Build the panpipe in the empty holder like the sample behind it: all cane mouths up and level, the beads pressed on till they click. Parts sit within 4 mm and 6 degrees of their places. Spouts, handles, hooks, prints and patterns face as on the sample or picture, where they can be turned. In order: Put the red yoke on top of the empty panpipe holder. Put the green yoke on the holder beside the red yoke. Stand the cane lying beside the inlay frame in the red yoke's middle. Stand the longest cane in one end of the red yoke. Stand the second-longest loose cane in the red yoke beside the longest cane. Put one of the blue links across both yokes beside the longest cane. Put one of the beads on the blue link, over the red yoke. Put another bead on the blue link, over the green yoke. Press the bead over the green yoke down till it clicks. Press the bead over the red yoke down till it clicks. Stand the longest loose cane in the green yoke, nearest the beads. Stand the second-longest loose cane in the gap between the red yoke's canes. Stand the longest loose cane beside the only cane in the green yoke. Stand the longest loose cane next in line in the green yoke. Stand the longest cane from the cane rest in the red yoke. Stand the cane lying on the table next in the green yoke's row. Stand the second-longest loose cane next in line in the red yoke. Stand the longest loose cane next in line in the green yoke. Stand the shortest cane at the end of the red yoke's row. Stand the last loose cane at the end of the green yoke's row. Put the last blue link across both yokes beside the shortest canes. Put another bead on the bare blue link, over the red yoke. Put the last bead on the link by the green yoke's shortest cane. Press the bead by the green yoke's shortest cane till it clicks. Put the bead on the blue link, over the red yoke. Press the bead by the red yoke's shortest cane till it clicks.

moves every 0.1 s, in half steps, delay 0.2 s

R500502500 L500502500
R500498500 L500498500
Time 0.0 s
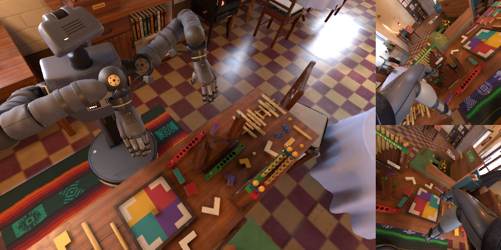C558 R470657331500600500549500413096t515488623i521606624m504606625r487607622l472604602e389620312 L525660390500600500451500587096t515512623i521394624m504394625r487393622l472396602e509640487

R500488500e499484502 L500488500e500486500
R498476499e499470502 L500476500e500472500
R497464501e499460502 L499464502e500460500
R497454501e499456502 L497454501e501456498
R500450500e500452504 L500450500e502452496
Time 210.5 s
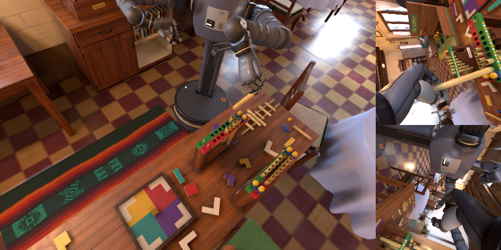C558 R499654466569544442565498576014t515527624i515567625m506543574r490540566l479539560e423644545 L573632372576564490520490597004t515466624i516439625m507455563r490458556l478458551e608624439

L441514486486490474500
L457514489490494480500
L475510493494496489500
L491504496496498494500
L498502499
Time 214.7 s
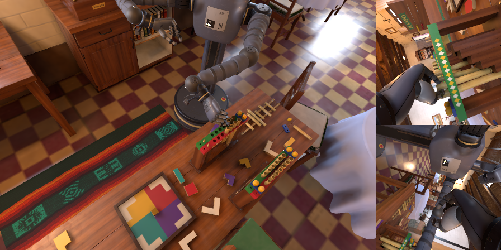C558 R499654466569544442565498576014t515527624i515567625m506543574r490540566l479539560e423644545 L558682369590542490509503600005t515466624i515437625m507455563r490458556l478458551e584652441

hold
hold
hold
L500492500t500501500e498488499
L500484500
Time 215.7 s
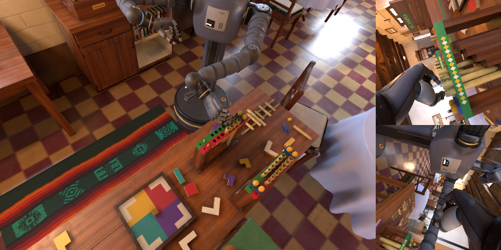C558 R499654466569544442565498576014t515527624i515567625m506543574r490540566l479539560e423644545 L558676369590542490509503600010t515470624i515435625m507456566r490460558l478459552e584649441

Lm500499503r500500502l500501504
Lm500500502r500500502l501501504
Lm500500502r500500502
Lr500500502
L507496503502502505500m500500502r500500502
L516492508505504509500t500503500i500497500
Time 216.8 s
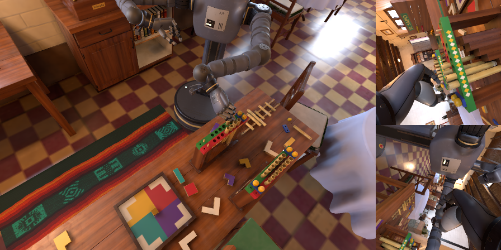C558 R499654466569544442565498576014t515527624i515567625m506543574r490540566l479539560e423644545 L563672372585552489514499599016t515475625i515432626m506456574r490460566l479461559e598645437

L560488528518514533500e609500509
Re500500500 L560496528518514533500e602504517
L561502526518512533500e600510522
L562514527517512530500
L561522526517514530500
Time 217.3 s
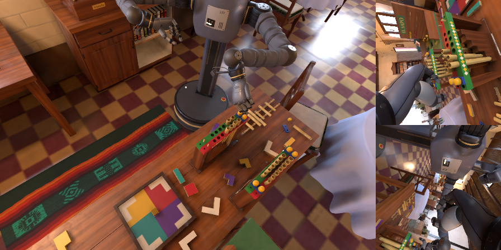C558 R499654466569544442565498576014t515527624i515567625m506543574r490540566l479539560e423644545 L578669379564576489529490595017t515476625i515431626m506457574r490460566l479461559e627645438

L560540528519514531500
L562552527518514533500
L562564527518514533500
L562570527516514532500
L561574526516514532500
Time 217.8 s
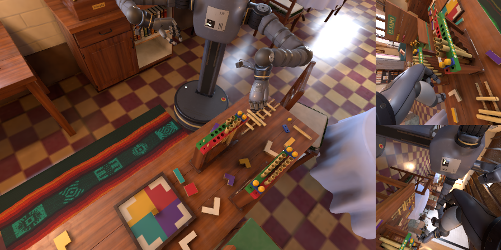C558 R499654466569544442565498576014t515527624i515567625m506543574r490540566l479539560e423644545 L594678387539592496545485588017t515476625i515431626m506457574r490460566l479461559e653652448

L561574526518514533500
L561576526519514531500
L561576526517514530500
L561576526516514532500
L562576524518514533500
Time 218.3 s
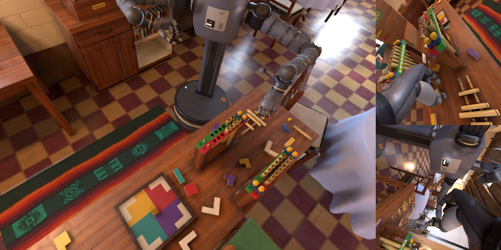C558 R499654466569544442565498576014t515527624i515567625m506543574r490540566l479539560e423644545 L609698394512599508560487579017t515476625i515431626m506457574r490460566l479461559e673656466

L562576524518514533500
L559574525516514532500
L555570523515512529500
L548562520514512526500
L533546515510510520500
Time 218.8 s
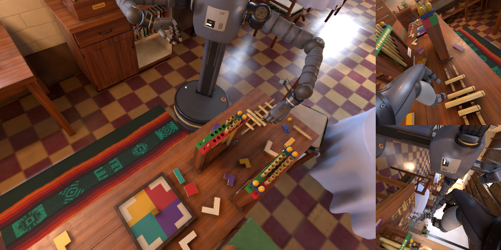C558 R499654466569544442565498576014t515527624i515567625m506543574r490540566l479539560e423644545 L625718401486596524572494569017t515476625i515431626m506457574r490460566l479461559e681657476

L520528509506506511500e493510490
L508512506
L503502504
L499500502500500500500
hold
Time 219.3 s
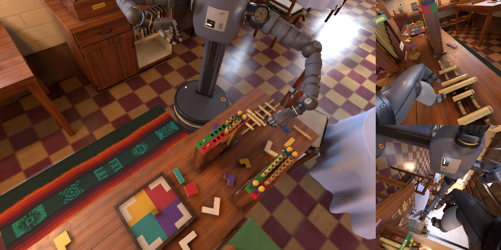C558 R499654466569544442565498576014t515527624i515567625m506543574r490540566l479539560e423645545 L632728405473591532577500564017t515476625i515431626m506457574r490460566l479461559e680660475

hold
L498506499
L499514497
L497528496
L497538496t501494500i500505500
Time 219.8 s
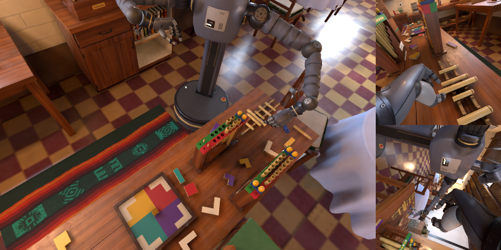C558 R499654466569544442565498576014t515527624i515567625m506543574r490540566l479539560e423645545 L632729405473591532577500564017t515476625i515431626m506457574r490460566l479461559e679661475

L499542497502500501500t500493500i500506500
L501536498t500493500i500506500
L500524500t500495500i500507500
L500512500t500495500i500507500
L500504500t500499499i500503499
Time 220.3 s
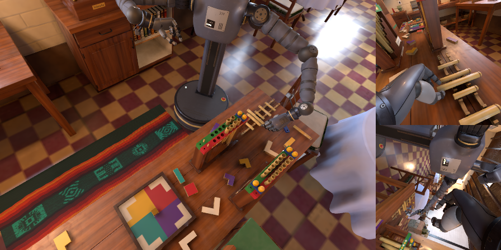C558 R499654466569544442565498576014t515527624i515567625m506543574r490540566l479539560e423645545 L632739404473590533577500564006t515469625i515437626m506457574r490460566l479461559e677666473

Lt500495498i501506498
Lt501490497i502509497m500500497r500500498l500499498
Lt501487496i502511496r500500497l501500497
Lm500500497l501500497
Li502512496m500500497r500500497l501500497
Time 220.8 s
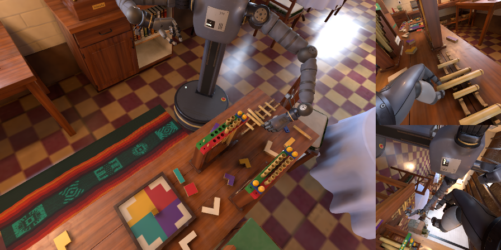C558 R499654466569544442565498576014t515527624i515567625m506543574r490540566l479539560e423645545 L632740404473590533577500564004t515467624i516440626m506457572r490460564l479461558e676667473

Lm500500497r500500497
L500494500m500500497r500500497l500500498
L500484500i501512496m500500497r500500497l500500498
L500468500498498499500
L499454502497498496500m500500497r500499498l500499498
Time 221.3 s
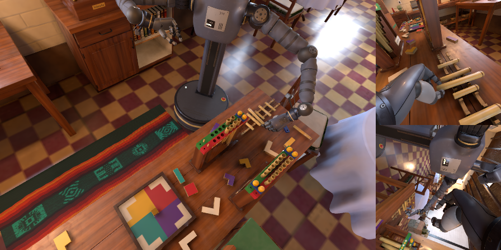C558 R499654466569544442565498576014t515527624i515567625m506543574r490540566l479539560e423645545 L632739404473590533577500564003t515466624i516440626m507456568r491460560l479461554e676666473

L496438500493496490500
L490424498492494485500
L485414495488492479500m500499498r499499499l500499499
L478408494484490473500
L473406492483488470500
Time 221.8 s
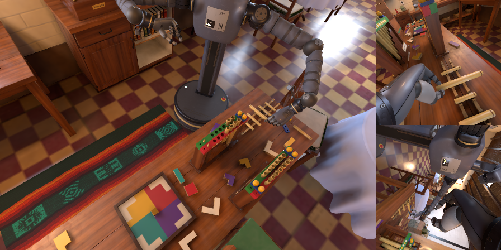C558 R499654466569544442565498576014t515527624i515567625m506543574r490540566l479539560e423645545 L631724403480594527574497567003t515467624i516440626m507456564r491459557l479460552e681658477

L467406489483488470500r500499499l500499499
L460408486483488470500
L456408482483488470500
L453408478484488468500
L451408477484486468500e459500437
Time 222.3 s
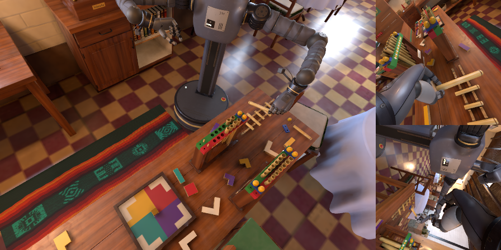C558 R499654466569544442565498576014t515527624i515567625m506543574r490540566l479539560e423645545 L623699400504599510565489575004t515467624i516440626m507455563r490458556l478458551e683651479

L446410475483486470500e446496426
L441410475483488470500
L439414474483490470500
L438416471483490470500
L437418470485490471500
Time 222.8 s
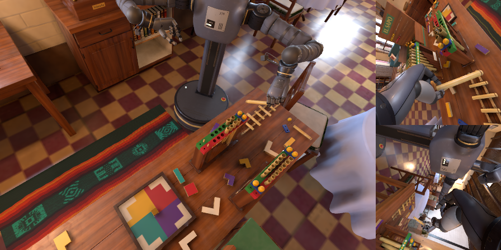C558 R499654466569544442565498576014t515527624i515567625m506543574r490540566l479539560e423645545 L610675393531595497552486584004t515467624i516440626m507455563r490458556l478458551e670652462

L434418471485488471500
L432422471485490471500
L429426467484490473500
L427432466484490473500
L424442465482490472500
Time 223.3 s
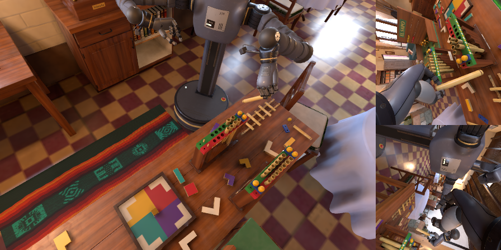C558 R499654466569544442565498576014t515527624i515567625m506543574r490540566l479539560e423645545 L594652385555583488540486591004t515467624i516440626m507455563r490458556l478458551e645644444

L419458460483490470500
L414474458483488470500
L408492455483488470500e368470498
L407506452483490470500
L413518455482492472500
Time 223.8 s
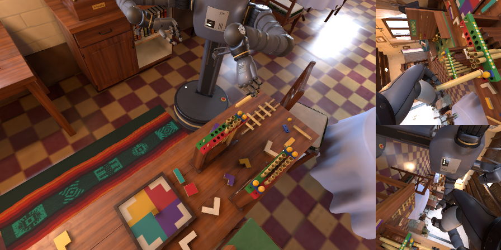C558 R499654466569544442565498576014t515527624i515567625m506543574r490540566l479539560e423645545 L573640375576563484527492596004t515467624i516440626m507455563r490458556l478458551e614632438

L426526461485494475500
L447524471490496484500
L469518481493498490500
L487512490
L497506496
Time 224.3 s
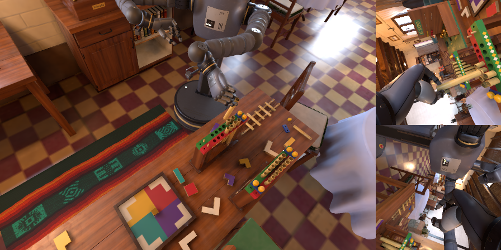C558 R499654466569544442565498576014t515527624i515567625m506543574r490540566l479539560e423645545 L554643366588544484518499598004t515467624i516440626m507455563r490458556l478458551e581631443

hold
L500502500500500500500
hold
hold
L500502500498500499500
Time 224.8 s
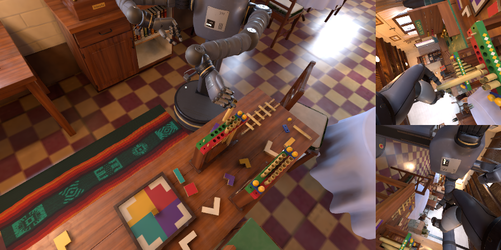C558 R499654466569544442565498576014t515527624i515567625m506543574r490540566l479539560e423645545 L553644365589543484518500598004t515467624i516440626m507455563r490458556l478458551e577632445

L502504501497500496500
L501508503496500494500
L498514504495500491500
L499522502497500492500
L499526502498500495500
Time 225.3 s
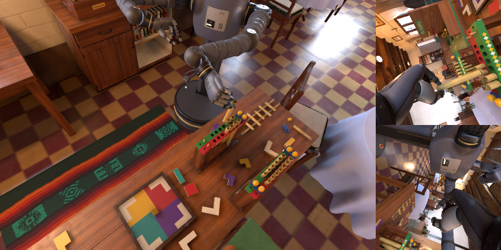C558 R499654466569544442565498576014t515527624i515567625m506543574r490540566l479539560e423645545 L553645365590539483518502598004t515467624i516440626m507455563r490458556l478458551e577633444

L502528501
L502526501
L500518500
L500510500
hold
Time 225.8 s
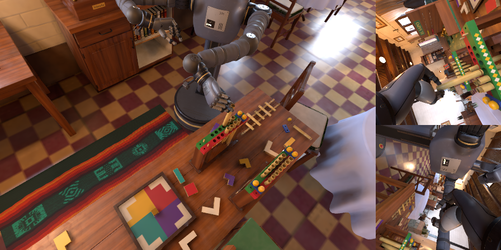C558 R499654466569544442565498576014t515527624i515567625m506543574r490540566l479539560e423645545 L553652365592536482518502598004t515467624i516440626m507455563r490458556l478458551e578637443

hold
L500500500
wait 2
L499502502
L499504502498500499500
L502510501
L502514501
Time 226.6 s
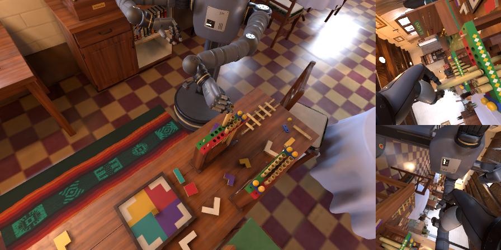C558 R499654466569544442565498576014t515527624i515567625m506543574r490540566l479539560e423645545 L552653365592536482518502598004t515467624i516440626m507455563r490458556l478458551e578638443

L500514500
L500510500
hold
hold
L500500500
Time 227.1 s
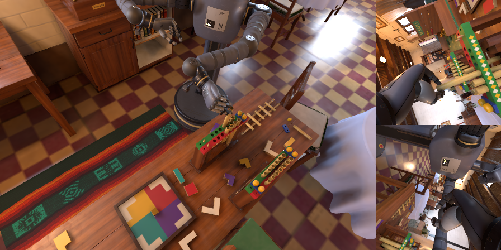C558 R499654466569544442565498576014t515527624i515567625m506543574r490540566l479539560e423645545 L553656365592536482518503598004t515467624i516440626m507455563r490458556l478458551e578640443

hold
L500502500t502489497r500499500
L500512500
L500528500
L500552500
L500572500
L500582500e502534501
